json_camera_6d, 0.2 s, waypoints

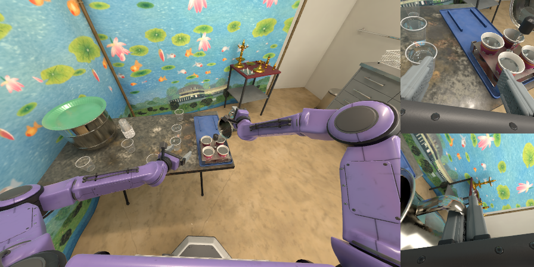R 190 -134 744, -8 -61 79, 11 -79 -60, 7. L -102 89 690, 38 -31 87, 91 31 -29, 94. Base. Head 2 47. Camera 716, 0 -68 -73
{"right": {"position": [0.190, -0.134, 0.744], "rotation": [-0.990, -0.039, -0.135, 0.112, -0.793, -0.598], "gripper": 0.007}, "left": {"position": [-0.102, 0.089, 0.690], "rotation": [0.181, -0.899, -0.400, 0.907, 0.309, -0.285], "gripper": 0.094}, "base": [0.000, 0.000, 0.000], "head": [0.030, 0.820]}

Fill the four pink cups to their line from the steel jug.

{"right": {"position": [0.188, -0.134, 0.742], "rotation": [-0.991, -0.030, -0.128, 0.102, -0.791, -0.603], "gripper": 0.000}, "left": {"position": [-0.101, 0.090, 0.689], "rotation": [0.180, -0.898, -0.400, 0.907, 0.309, -0.285], "gripper": 0.094}, "base": [-0.001, 0.000, 0.001], "head": [0.030, 0.824]}
